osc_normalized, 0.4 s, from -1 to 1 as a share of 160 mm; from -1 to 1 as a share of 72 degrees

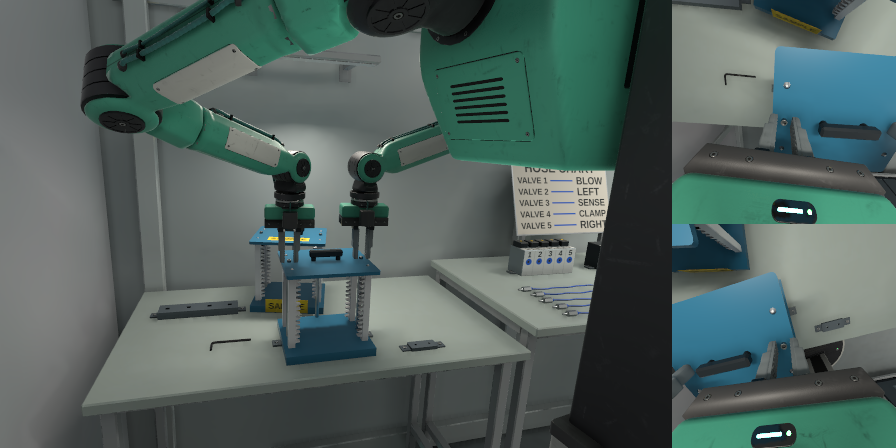R 507 46 222, 1 0 -100, -24 -97 0, 19. L 532 221 221, 0 0 -100, -25 -97 0, 20. Base. Camera -314 464 499, 90 -38 -22, -38 -92 3

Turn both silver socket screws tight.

[0.002, -0.002, -0.001, -0.002, 0.000, 0.001, 0.99, 0.000, 0.000, 0.000, 0.000, 0.001, -0.002, 1.00, 0.000, 0.000, 0.000]
